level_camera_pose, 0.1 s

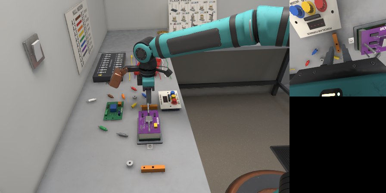R -1 513 744, 0 100 0, 2 0 -100, 25. Base. Camera 1372, -2 56 83, 100 4 0
R500628436500600500502500400025 B500500500

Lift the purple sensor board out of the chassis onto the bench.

R500615426
